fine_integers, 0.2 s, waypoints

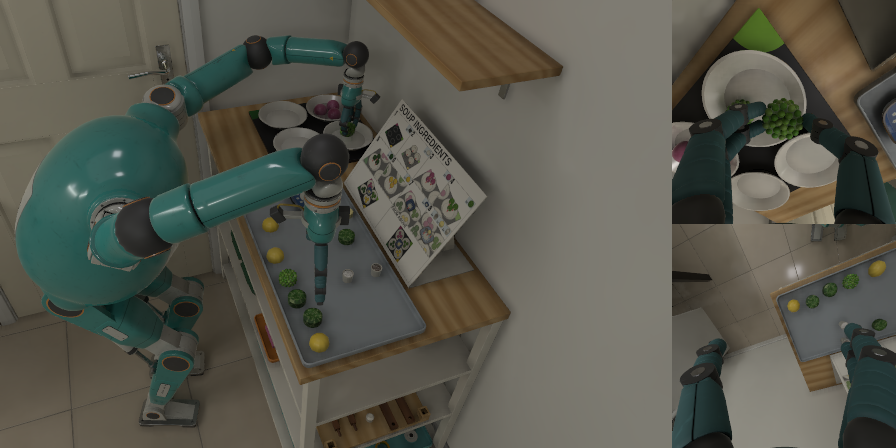R 469 -407 312, 0 0 -100, 0 100 0, 126, tips 0 -75 146, 12 74 147, -12 74 147. L 605 340 100, -1 0 -100, -43 -90 1, 38, tips 0 28 145, 12 -27 146, -12 -28 146. Base. Camera 406 -1057 1039, 10 71 -69, 100 -7 7
46931,-40675,31207,12,31376,61,12610,0,-7490,14558,1151,7364,14674,-1151,7364,14674,60479,33984,9964,30596,-6865,-60,3797,0,2762,14495,1152,-2727,14620,-1151,-2764,14619,0,0,0

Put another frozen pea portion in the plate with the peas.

46928,-40661,31215,15,31410,-1,12610,0,-7487,14559,1152,7360,14675,-1151,7360,14675,63633,37120,7337,30402,-7927,14,2312,0,2232,14368,1152,-2339,14556,-1151,-2258,14501,-52,27,-1
